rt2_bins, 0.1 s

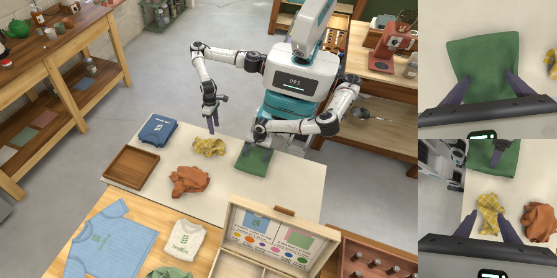R 339 -331 948, 8 19 -98, 100 3 9, 60. L 339 -78 823, 0 0 -100, 4 -100 0, 100. Base. Camera 1243 48 2018, -59 -27 -76, -41 91 0

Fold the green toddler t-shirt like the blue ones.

0 128 128 128 128 128 128 135 122 127 128 128 128 128 56 128 128 128
